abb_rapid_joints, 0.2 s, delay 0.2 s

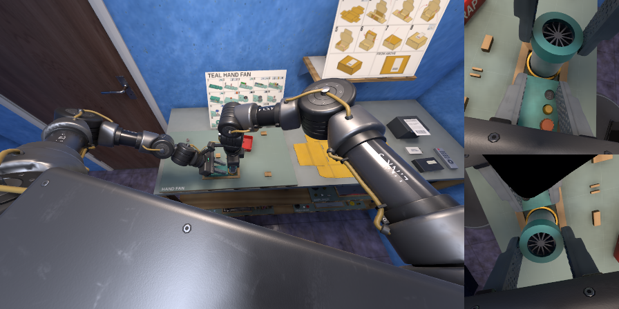R joints 85 -20 -117 75 -64 1 78, 428 102 98, 1 0 -100, 95 32 1, 45. L joints 56 50 -106 111 -10 -11 53, 415 144 58, 24 -69 -68, -95 -32 0, 34. Torso joints 891. Base. Head 15 59. Camera 112 17 722, 50 14 -86, 27 -96 0
T_ROB_R: MoveAbsJ [85.2,-19.5,-117.4,75.4,-64.2,1.5,77.8], vmax, fine, tool0;
T_ROB_R: g_MoveTo 45.0;
T_ROB_L: MoveAbsJ [56.2,50.3,-106.4,111.1,-9.8,-11.3,53.1], vmax, fine, tool0;
T_ROB_L: g_MoveTo 34.0;
Set_torso [891.4];
Set_base [0.0,0.0,0.0];
Set_head [15.5,58.9];

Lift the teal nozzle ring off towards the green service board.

T_ROB_R: MoveAbsJ [89.6,-16.5,-113.4,80.9,-67.2,3.0,79.4], vmax, fine, tool0;
T_ROB_R: g_MoveTo 34.0;
T_ROB_L: MoveAbsJ [56.2,49.5,-106.7,110.3,-11.1,-12.2,53.7], vmax, fine, tool0;
